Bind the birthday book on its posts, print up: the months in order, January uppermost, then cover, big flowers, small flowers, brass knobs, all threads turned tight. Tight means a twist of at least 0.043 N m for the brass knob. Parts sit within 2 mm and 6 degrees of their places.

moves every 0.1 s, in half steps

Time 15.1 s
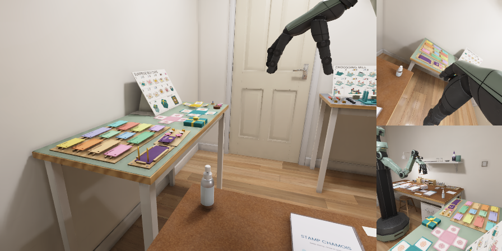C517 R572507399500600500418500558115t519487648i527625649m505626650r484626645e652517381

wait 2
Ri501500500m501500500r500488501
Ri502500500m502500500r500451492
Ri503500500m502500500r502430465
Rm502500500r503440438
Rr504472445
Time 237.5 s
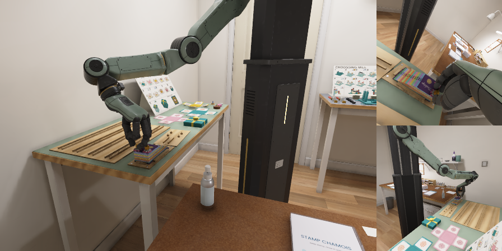C517 R456567419499600500592500461016t519539649i531574650m508574650r486548579e497492471

hold
R500500500500502500500t500503500i500498500m500497500
R500502500500506500500t500506500i500496500m500495500
R501502502500510500500i500496500m500495500
R501500502500516500500t500505500i500495500m500495500
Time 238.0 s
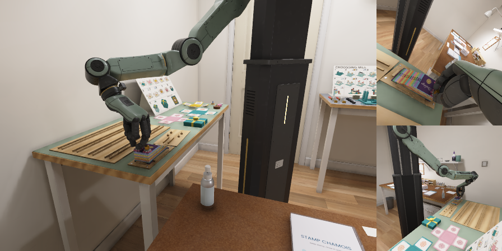C517 R456567419499600500589500455008t519543649i531570650m508569650r486548579e498494472

R501498502500536500500t500500499i500495500m500495500
R501500502500556500500i499500500m500494500
R501500502500566500500t501505499i499499499m500499499
R499500503499568498500t502510498i499498499m500499498r500500499
R501500502497566499500t502513497i500495499m500498498r500500496
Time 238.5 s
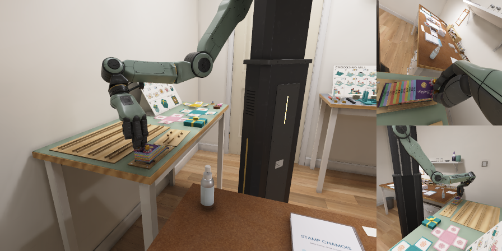C517 R456567420500600500552500415005t519544649i531570650m508567650r486548579e509506482

R501500502498566501500t502512496i499494498m500496497
R503500501500566500500t502511497i499493498r500500496
R503502501500566500500m500496498r500500497
R502500499499566503500r500500497
R502500499499566503500r500501497
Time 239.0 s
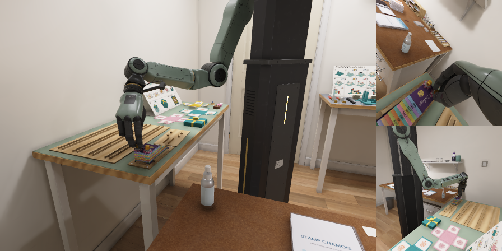C517 R456567420500600500491500400004t519545649i531569650m508566649r486548573e527517491

R502502499498566501500
R502502499500564500500r500501497
R502500499501562502500
R501500497501560502500m500497499r500501497
R501502497499560503500
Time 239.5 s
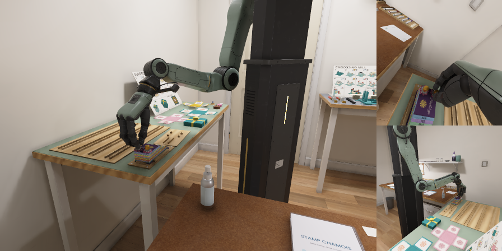C517 R456567420500600500436500423004t519545649i531569650m508566649r486550569e540522495

R501502497499558503500
R501500497500558500500r500502499
R501502497500558500500
R501502497501558502500
R501502497503560501500
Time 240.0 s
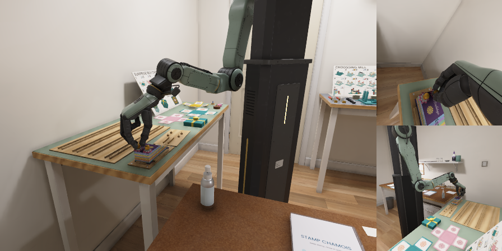C517 R457567420500600499405499470004t519545649i531569650m508566649r486552567e545522494

R498502497502562499500
R498500497502564499500
R499500496503566501500
R499502496503566501500
R498502497502566499500
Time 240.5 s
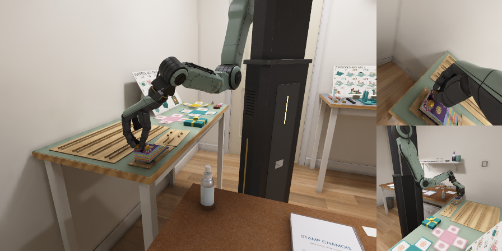C517 R457567419499600499405500531004t518545649i531569650m508566649r486552567e540519484

R498500497502566499500
R498500497502566499500
R498502497502566499500
R498500497502566499500
R499500498503566498500
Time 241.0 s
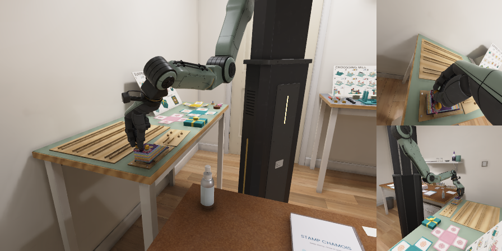C517 R457567419499600499442500581003t518545649i531569650m508566649r486552567e531511468

R497500499503560498500
R497500499501536497500
R500500500501512497500
R500500500
hold
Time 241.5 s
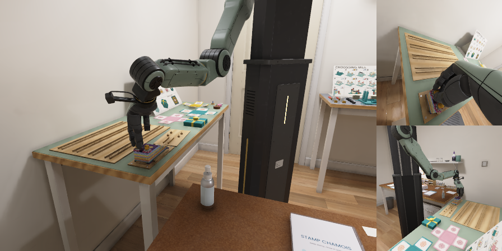C517 R456567419500600500462500592003t519545649i531569650m508566649r486552567e524504461

Rt502508498i499495498m500499500
R500502500500498500500t501502500i500499500
R500502500500494500500t500499500i500501500m500501500
R500500500500488500500
R500500500500480500500t500499500i500501500m500501500
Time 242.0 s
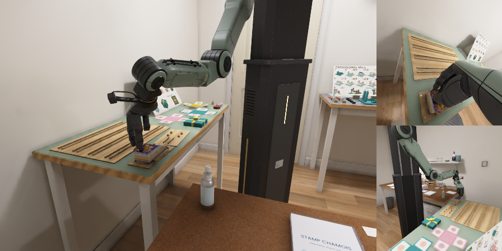C517 R456567419500600500457500590006t518543649i531571651m508567649r486552567e525505462

R500496500500460500500i500501500m500502500
R500492500500442500500t500497500i500503500m500504500
R501490502500436500500t500495500i499504500m500507500r500498504
R501490502501434502500t501496499i499502499m500506500r500499506
R501494502499434503500m500503500r500499506
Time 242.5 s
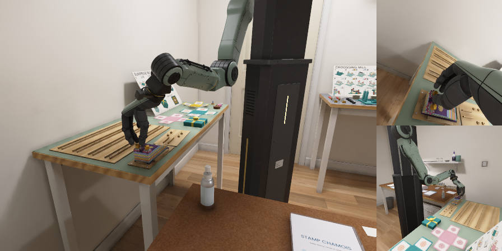C517 R456564419500600500418500557016t519539649i531574650m508573649r486551571e535515474

R501500502498434501500t501500500r500499506
R499502503500434500500r500499505
R499500503500434500500r500498505
R501500502500434500500
R501502502498436501500r500499502
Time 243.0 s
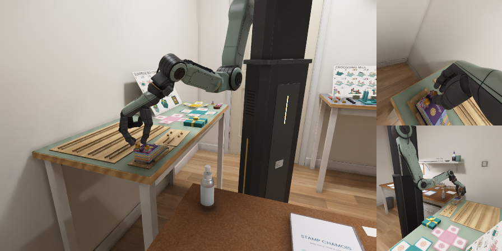C517 R456564419500600501400500490016t519539649i531574650m508574649r486548579e542521488

R501502502497438499500
R499500503499440498500
R498500501500442500500
R498502501500442500500
R498502501499442498500
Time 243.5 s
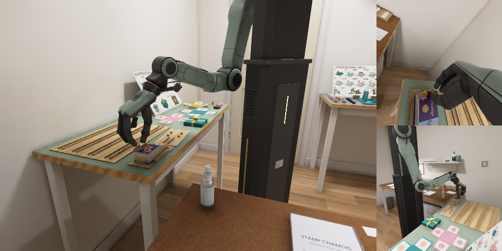C517 R456564419499600501418500442016t519539649i531574650m508574649r486548580e543522495

R498500501499442498500
R498500501500440500500
R498500501500438500500
R498500501499436498500
R498500501499436498500
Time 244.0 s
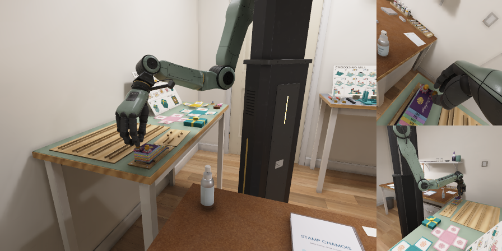C517 R456564420499600500470500405016t519539649i531574650m508574649r486548580e535520494

R498500501502434499500
R500500500502434499500
R500500500501434497500
R498500501502434499500
R497500499500434500500
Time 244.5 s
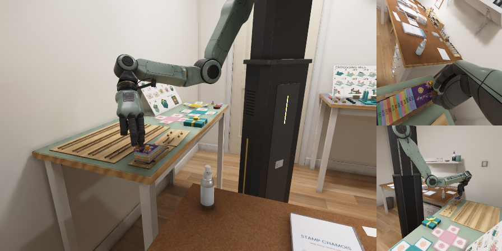C517 R456564420499600500533500406016t519539649i531574650m508574649r486548580e519513488

R499500498502434499500
R500502500502434499500
R500506500502434499500
R500508500502436499500
R499508498500438500500
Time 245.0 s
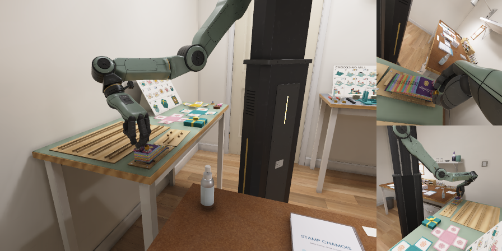C517 R456566419500600500579500438016t519539649i531574650m508574649r486548580e503500477

R499508498500444500500
R500504500500468500500
hold
hold
R500498500501504502500t500501500
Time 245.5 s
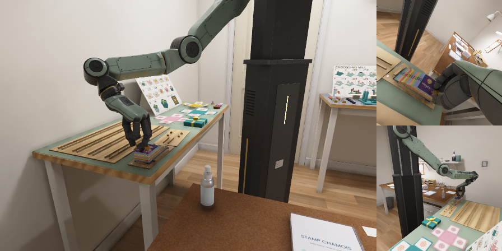C517 R456567419500600499592500461016t519539649i531574650m508574649r486548580e497492471

R499500498500508500500t500505500i500497501m500497501
R499500498500510500500t500506500i500496501m500496501
R500500500500516500500t500506500i500495500m500495500
R501500502500536500500t500501499i500493499m500494499
R501500502500556500500t500500499i500498499m500494499
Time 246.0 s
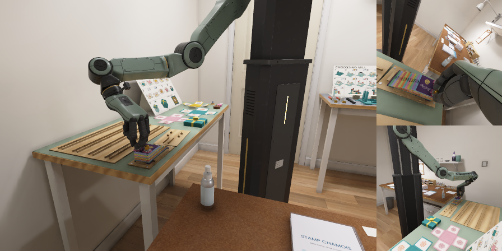C517 R455567419500600500581500441007t519543649i531569651m508568650r486548580e500497475

R501500502500566500500m500495500
R501500502500566500500t501504499i499497499m500500499
R501500502498566501500t501508498i499495499m500499499r500500498
R501500502498566501500t502512497i499493498m500498498r500500496
R501500502498566501500t502512497m500497498
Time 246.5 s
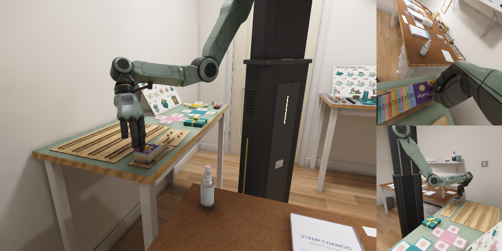C517 R456567420500600500529500404004t518544648i531568650m508567649r486548577e516511486

R501502502498566501500r500500496
R503502501500566500500r500500497
R502500499500566500500r500500497
R502502499498566501500r500501497
R503502498498566501500
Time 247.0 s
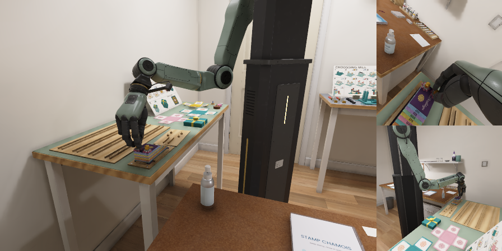C517 R456567420500600500466500406004t518544648i531568650m508566649r486549572e533520494

R502500499501564502500t503510497r500501497
R501502497501560502500
R501502497501558502500r500501497
R502500499500558500500
R501502497500558500500
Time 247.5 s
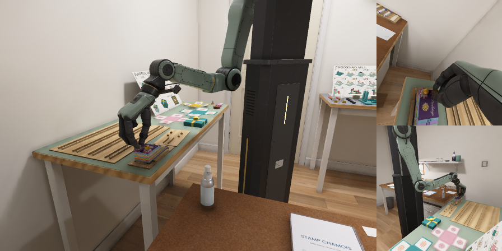C517 R456567420500600499420500440003t518544648i531568650m508566648r486550568e543522496

R501502497501556502500r500501499
R501502497501558502500
R501502497501560502500
R499502496502562499500
R499502496502564499500
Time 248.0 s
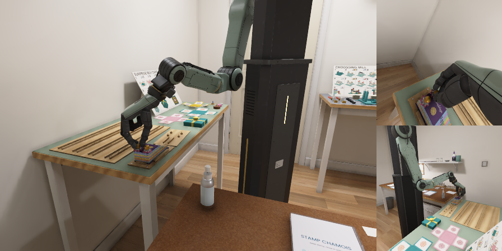C517 R456567419500600499401500487003t518544648i531568650m508566648r486551567e544522491

R499502496503566501500
R499500496503566501500
R498500497502566499500
R498502497502566499500
R498502497502566499500
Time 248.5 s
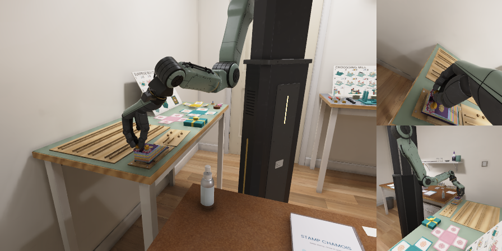C517 R456567419499600499412500548003t518544648i531568650m508566648r486551567e537517477

R499500498502568499500
R499500498502568499500
R498502497501566497500
R498500497501560497500
R499500498503536498500t504510497i498493498m500498500
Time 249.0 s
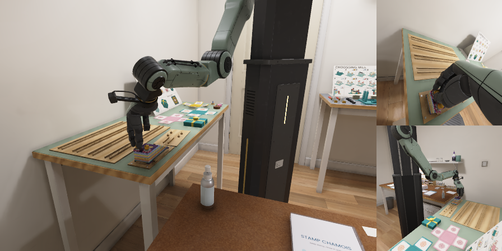C517 R456567419499600499457500590003t518545648i531568650m508566649r486551567e525506462

hold
R499500498501500497500
hold
Rt503507498i499495498
R499502498500498500500t501502500i500498500m500499500
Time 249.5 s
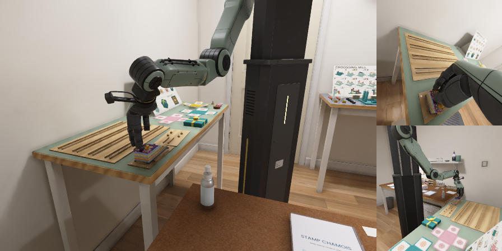C517 R456567419500600500462500592003t519545648i531568650m508566649r486551567e524504460

R499502498500494500500t500499500i500501500m500501500
R500502500500488500500
R500500500500478500500t500499500i500501500m500502500
R500496500502458499500i500501500m500502500
R500492500502442499500t500497500i500503500m500505501
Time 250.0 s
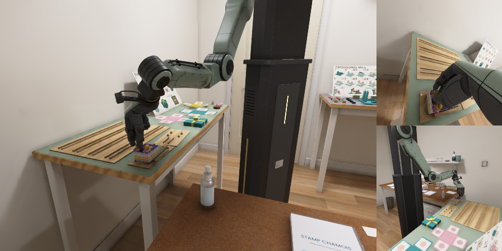C517 R456566419500600500440500580008t518543649i531571651m508569649r486551567e528508465

R500490500500436500500t500496499i500504499m500506500
R501490502498434501500t500497500r500499501
R502494503500434500500t501498500m500502500r500498506
R501500502500434500500i499500500r500497508
R501502502498434501500r500498509
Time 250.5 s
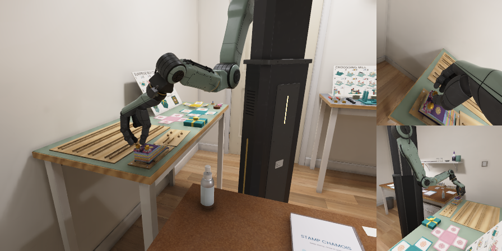C517 R456564419500600500406500534016t519539648i531574650m508574649r487549573e538518480

R501502502498434501500r500499506
R499500503500436500500r500500504
R499500503500436500500
R501502502498438501500
R500502500497440499500
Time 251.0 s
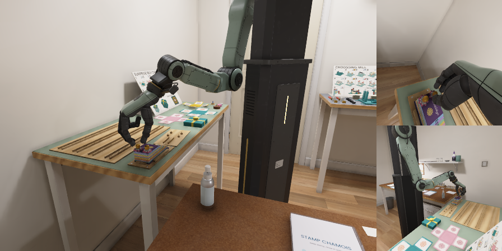C517 R456564419499600500404499473015t519539648i530574650m508574649r486548579e544522492

R498500501499440498500
R498500501500442500500
R498502501500442500500
R498502501499442498500
R498500501499440498500
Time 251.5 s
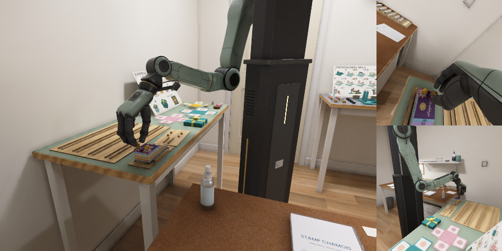C517 R456564419500600500438500422015t519539648i530574650m508574649r486548579e541522495

R499500503500438500500
R499500503500438500500
R498500501500436500500
R497500499502434499500
R499500498501434497500
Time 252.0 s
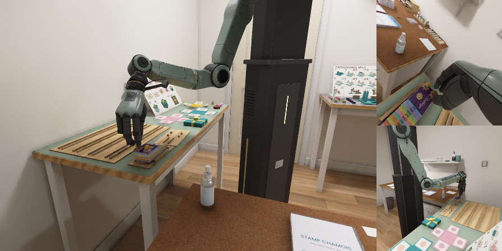C517 R456564419499600500495500400015t519539648i530574650m508574649r486548579e529518492

R500500500501434497500
R498500501502434499500
R498500501500434500500
R500500500500434500500
R499500498502434499500
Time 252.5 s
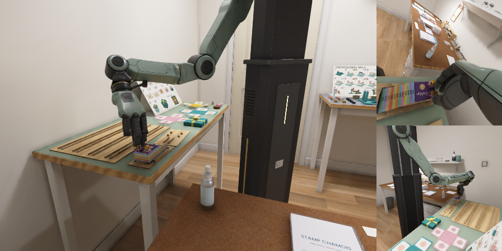C517 R456565419499600499556500417015t519539648i530574650m508574649r486548579e512509484

R499504498502434499500
R499510498502436499500
R499510498502438499500
R500506500501446502500
R500504500501468502500
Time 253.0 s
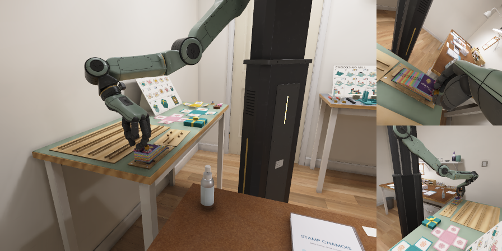C517 R455567419500600500591500459015t519539648i530574650m508574649r486548579e498493472

hold
hold
R501498502
R501500502500504500500t500503500i500496500m500497500
R501500502500506500500t500504500i500495500m500496500
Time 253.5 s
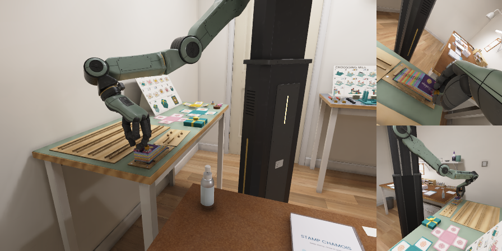C517 R455567419500600500591500459012t519540648i530572650m508572650r486548579e497492471

R501500502500510500500t500504500i500495500m500496500
R502500499500516500500t500504500i500495500m500496500
R500500500500536500500t500499500i500500499m500496500
R501500502500556500500m500495500
R501502502498564501500t500502500i500497500m500500499
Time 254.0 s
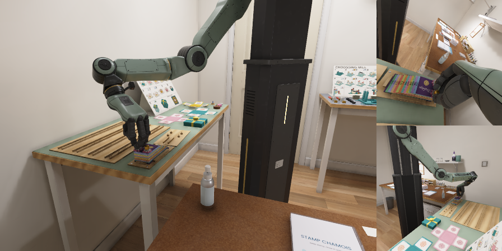C517 R456567419500600501577501436008t519541649i531569650m508567650r486548579e503500477

R501502502498566501500t501507499i500495500m500499499r500500499
R501500502497566499500t501510498i499493499m500497498r500500497
R501502502497568499500t502511497m499495498r500500496
R501502502500568500500
R503502501500566500500t502511497i499493498r500500497
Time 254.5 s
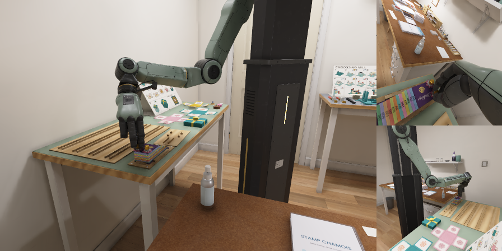C517 R456567420500600500523500403004t518544649i531567650m508567649r487548576e519514488

R503502501498566501500m500495498r500500497
R503502501499566503500r500500497
R503502501501566502500t503510497r500501497
R502502499500566500500m500496499r500501497
R502502499500564500500
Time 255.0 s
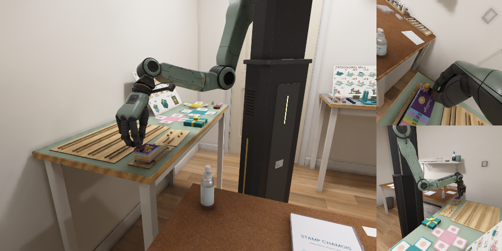C517 R456567420500600500455500411003t518544649i532566650m508567649r486549570e536521494

R502502499501562502500r500501497
R502502499501560502500
R502502499498558501500
R502502499500556500500t503510497i498493497r500502499
R502502499501556502500
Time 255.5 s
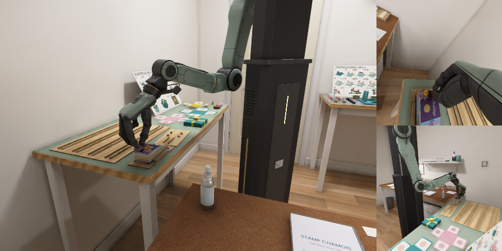C517 R456567420500600499414500449003t518544649i532566650m508567650r486551568e544522495

R502502499501558502500
R502502499501560502500
R501502497502560499500
R501502497502562499500
R501502497502566499500
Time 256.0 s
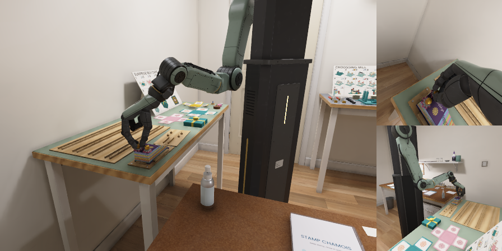C517 R457567419500600499400500505003t518544649i532566650m508566650r486552567e543521489

R501502497502566499500
R501502497502566499500
R501502497502566499500
R499502498502566499500
R499500498502566499500t504510497
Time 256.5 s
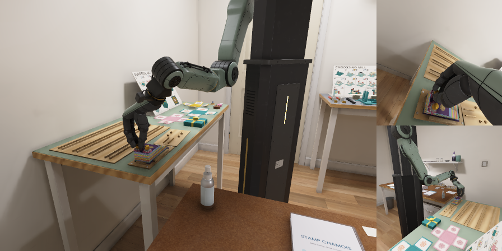C517 R456567419499600499423500564003t518544649i532566650m508566650r486552567e535515474

R499500498502566499500
R499502498502566499500
R499500498501562497500
R499500498501538497500
hold
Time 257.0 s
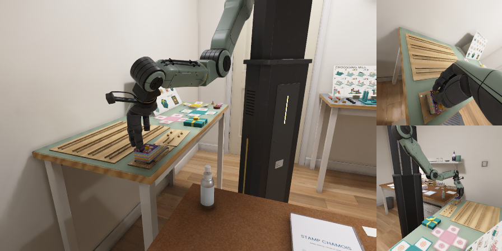C517 R456567419499600500462500592003t519544649i532566650m508566650r486552567e524505461

R500500500
hold
Rt503508498i498494498m500498499
Rt501503499i499498499m500499499
R500502500500496500500t500499500i500501500m500501500
R500502500500490500500
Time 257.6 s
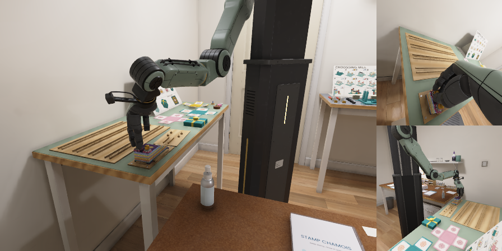C517 R456567419500600500460500592005t519543649i531567650m508567649r486552567e524505461

R500500500500480500500t500499500i500501500m500501500
R500496500500462500500m500502500
R501492502500444500500t500497500i500503500m500504500
R503490501500436500500t500496500i500506500m500507501r500499503
R503490501501434502500t500497500i500505500m500505500r500499506
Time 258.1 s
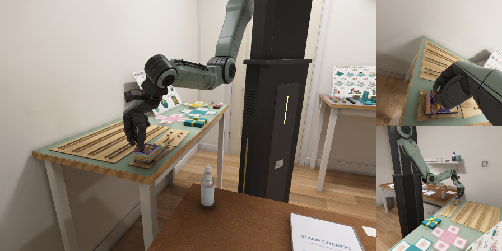C517 R456565419500600500427500568012t519540649i532571650m508571650r486552568e532513470

R501494502498434501500i499503500r500499506
R499500503498434501500t501500500r500499507
R499500503500434500500r500499506
R501500502500434500500r500498505
R501500502498434501500m500499500
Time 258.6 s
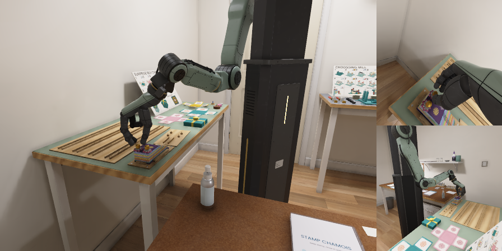C517 R457564419500600501401500511016t519538649i531574650m508574650r487549578e541520486

R501502502498436501500
R499502503498438501500
R498500501500440500500
R498500501499440498500
R498502501499442498500
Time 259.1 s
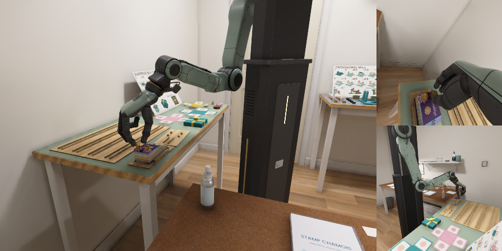C517 R457564419499600501409500458016t520538649i531574650m508573649r487548579e544522494

R499502503500442500500
R498500501500442500500
R498500501499440498500
R498500501499438498500
R498500501500438500500
